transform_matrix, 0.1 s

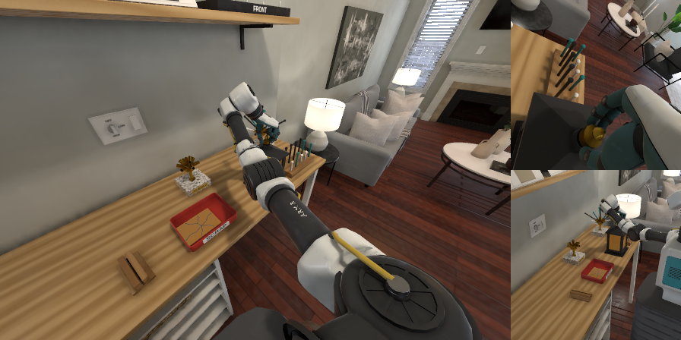R 566 -499 259, 0 0 -100, -24 -97 0, 27, tips 16 26 124, 24 68 125, 5 67 125, -11 42 56, -22 42 51. Base. Head -37 38. Camera 66 -57 625, 62 -47 -62, -61 -80 0
matrix: 0.970 -0.244 -0.003 0.566 -0.244 -0.970 0.003 -0.499 -0.004 -0.002 -1.000 0.259; gripper: 0.027; thumb: 0.016 0.026 0.124; index: 0.024 0.068 0.125; middle: 0.005 0.067 0.125; ring: -0.011 0.042 0.056; little: -0.022 0.042 0.051
base: 0.000 0.000 0.000
head: -0.650 0.664

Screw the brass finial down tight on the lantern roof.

matrix: 0.997 0.076 -0.005 0.565 0.076 -0.997 0.002 -0.499 -0.004 -0.003 -1.000 0.259; gripper: 0.031; thumb: 0.016 0.024 0.124; index: 0.024 0.070 0.125; middle: 0.005 0.069 0.125
